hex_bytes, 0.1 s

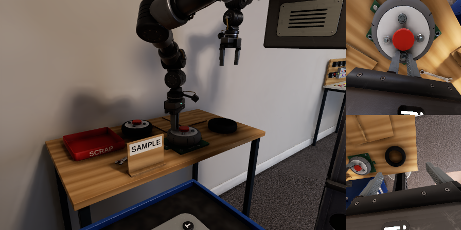R 286 85 1144, 0 100 0, 76 0 65, 110. L 12 340 898, 0 100 0, -40 0 -91, 19. Base. Camera 1255, 0 30 95, 100 -1 0

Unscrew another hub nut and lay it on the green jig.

80080080080080080000080080080080A7FC6DDE9B800800800
